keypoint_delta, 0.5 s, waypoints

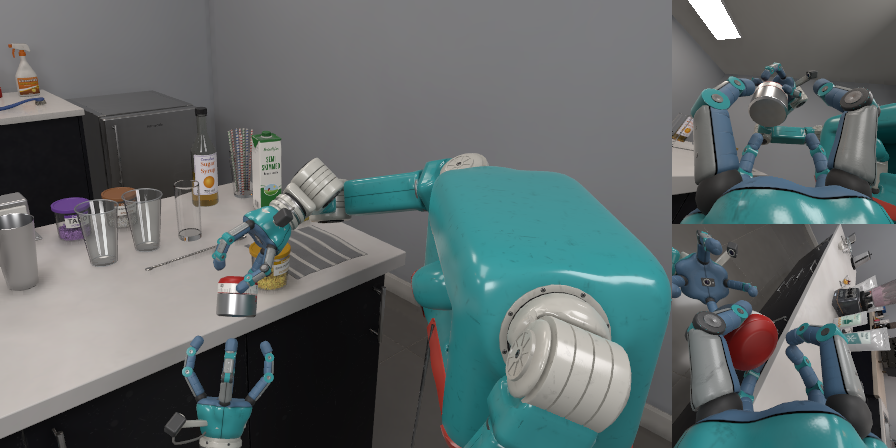R -164 428 800, -67 49 -56, -69 -13 71, 50, tips 0 -51 123, 12 0 116, 0 12 116, -43 0 123. L -138 508 710, 5 -81 58, 13 -57 -81, 83, tips 0 48 123, 48 0 123, 0 -48 123, -48 0 123. Camera 647, 1 39 92, 100 -3 0

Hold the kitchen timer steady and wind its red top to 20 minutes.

R505495482498486498514493473t500530495i500500500m500500500r535493488 L506508502487495494495499503t500500500i500500500m500500500r500500500
